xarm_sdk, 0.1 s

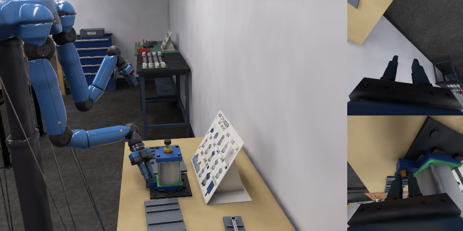R 460 -174 59, 33 -55 -77, 85 52 -1, 18. L 382 468 335, 39 34 -86, -64 77 0, 37. Base. Camera 504 -1656 843, 5 95 -32, 100 -6 -3
right.set_servo_cartesian([459.9, -173.9, 58.9, -179.6, 40.1, 121.9])
right.set_gripper_position(166)
left.set_servo_cartesian([382.3, 467.6, 334.6, 179.7, 31.1, -140.1])
left.set_gripper_position(332)
base.move(0.0, 0.0, 0.0)

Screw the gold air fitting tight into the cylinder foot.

right.set_servo_cartesian([459.3, -173.3, 57.7, -179.4, 40.0, 122.0])
right.set_gripper_position(301)
left.set_servo_cartesian([382.2, 467.9, 334.2, 179.7, 31.1, -140.1])
base.move(0.1, 0.0, 0.0)
